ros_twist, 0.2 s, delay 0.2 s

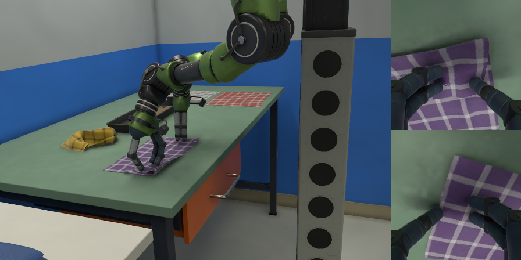R 333 -122 822, 4 8 -100, -29 95 7, 31, tips 0 -25 145, 12 24 147, -12 24 146. L 348 138 821, 2 -9 -100, 46 88 -7, 32, tips 0 25 145, 12 -24 147, -12 -24 147. Base. Camera -69 1060 1204, 27 -92 -28, -96 -27 -5

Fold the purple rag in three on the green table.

right_twist: {linear: {x: 0.040, y: -0.007, z: 0.073}, angular: {x: -0.06, y: 0.02, z: -0.02}}
right_gripper: {position: 0.032}
right_thumb: {thumb_x: 0.000, thumb_y: 0.000, thumb_z: 0.000}
right_index: {index_x: 0.000, index_y: 0.000, index_z: 0.000}
right_middle: {middle_x: 0.000, middle_y: 0.000, middle_z: 0.000}
left_twist: {linear: {x: 0.044, y: 0.004, z: 0.074}, angular: {x: 0.06, y: 0.02, z: 0.00}}
left_gripper: {position: 0.031}
left_thumb: {thumb_x: 0.000, thumb_y: -0.005, thumb_z: -0.001}
left_index: {index_x: 0.000, index_y: 0.000, index_z: 0.000}
left_middle: {middle_x: 0.000, middle_y: 0.000, middle_z: 0.000}
cmd_vel: {linear: {x: 0.000, y: 0.000}, angular: {z: 0.00}}
